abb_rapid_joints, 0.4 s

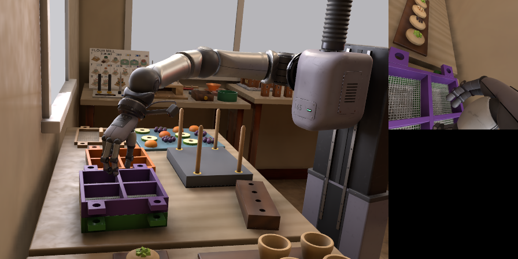R joints 94 14 77 54 -84 -46 7, 665 28 107, 0 0 -100, 83 56 0, 36, tips 13 15 104, 20 64 105, 5 64 105, -8 34 55. Torso joints 792. Base. Camera 933 831 420, -47 -85 -25, -88 47 7
MoveAbsJ [93.7,13.8,77.3,54.0,-84.3,-45.9,7.2], vmax, fine, tool0;
g_MoveTo 36.5;
Set_thumb [12.8,14.7,104.3];
Set_index [20.1,63.8,105.2];
Set_middle [5.0,63.8,105.0];
Set_ring [-8.3,33.8,55.1];
Set_torso [791.9];
Set_base [0.0,0.0,0.0];

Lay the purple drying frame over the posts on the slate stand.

MoveAbsJ [93.1,13.5,77.1,53.7,-84.5,-45.2,7.2], vmax, fine, tool0;
g_MoveTo 36.4;
Set_thumb [13.0,15.2,104.3];
Set_index [20.0,63.8,105.2];
Set_middle [4.6,64.0,105.0];
Set_ring [-8.3,33.8,54.7];
